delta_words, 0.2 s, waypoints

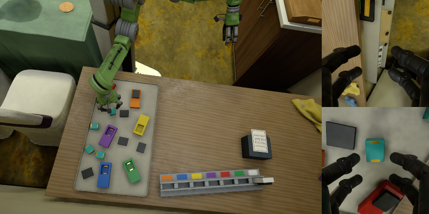R -171 926 373, 0 100 0, -96 0 -27, 42, tips 18 -29 147, 18 29 147, -18 29 147, -18 -29 147. L 458 791 736, 20 88 -43, 8 43 90, 42, tips 19 29 147, 18 -29 147, -18 -28 147, -18 29 147. Base. Camera 981, 9 92 37, 100 -10 0

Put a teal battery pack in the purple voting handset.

R right 1 down 14 near 1 close 3t500503500i500497500m500497500r500503500 L right 0 open 1t500500500i500500500m500500500r500500500 B500500501
